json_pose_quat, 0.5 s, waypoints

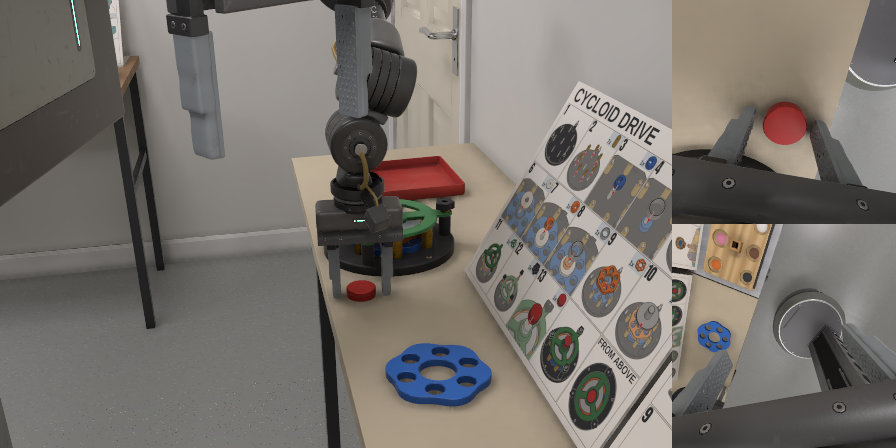R 395 -203 378, 0 0 -100, -66 -76 0, 110. L 391 267 13, 0 0 -100, -99 -15 0, 56. Base. Camera 491 -701 511, -12 91 -38, 99 11 -5
{"right": {"position": [0.395, -0.203, 0.378], "rotation": [0.002, 0.937, -0.350, 0.000], "gripper": 0.110}, "left": {"position": [0.391, 0.267, 0.013], "rotation": [0.001, -0.758, 0.652, 0.002], "gripper": 0.056}, "base": [0.000, 0.000, 0.000]}

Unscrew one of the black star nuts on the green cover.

{"right": {"position": [0.395, -0.204, 0.378]}, "left": {"position": [0.391, 0.275, 0.045], "rotation": [0.001, -0.736, 0.677, 0.001], "gripper": 0.042}}
